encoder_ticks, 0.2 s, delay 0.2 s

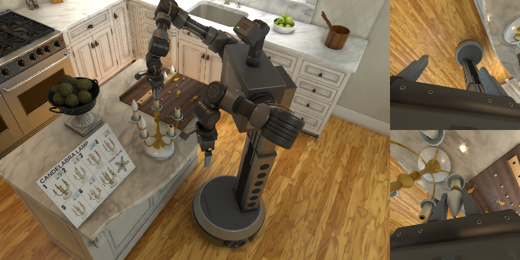R joints 121 23 -115 112 -67 22 -22, 485 -166 315, 0 1 -100, 33 -94 -1, 30. L joints 159 50 -131 131 -78 41 159, 360 361 441, 0 0 -100, 0 -100 0, 110. Torso joints 918. Base. Camera 582 1066 1341, -17 -67 -73, -98 21 4
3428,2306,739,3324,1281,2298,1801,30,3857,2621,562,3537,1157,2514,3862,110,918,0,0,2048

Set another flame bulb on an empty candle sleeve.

3426,2307,739,3326,1281,2295,1802,25,3857,2621,562,3537,1157,2514,3862,110,918,0,0,2048
